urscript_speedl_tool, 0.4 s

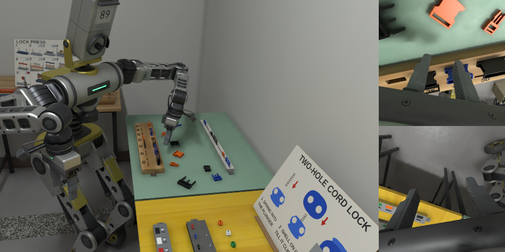R -295 568 706, 0 100 -1, -76 0 65, 70. L -51 726 1270, -22 96 -17, -14 -21 -97, 34. Base. Camera 790, 3 45 89, 100 -7 0

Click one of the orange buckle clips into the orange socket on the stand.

speedl(in_tool([0.000, 0.000, 0.000, 0.00, 0.00, 0.00]), a=5) # right
rq_move(93) # right
speedl(in_tool([0.041, 0.147, 0.022, 0.33, 1.05, 0.59]), a=5) # left
rq_move(177) # left
set_base([0.000, 0.000, 0.000])
